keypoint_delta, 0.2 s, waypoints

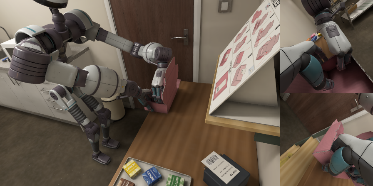R -36 709 827, 38 90 -21, 37 6 93, 7, tips 21 43 153, 30 72 154, 5 70 155. L 23 645 848, 9 99 -8, 38 4 92, 69, tips 21 -13 153, 30 -103 155, 6 -102 154. Base. Camera 1576, -9 58 81, 99 16 0

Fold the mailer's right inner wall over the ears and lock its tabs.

R502503499501501506496500492t501508498i500496499m501499499 L500515496504496514500504506t500500500i500512500m500485502 B500500500
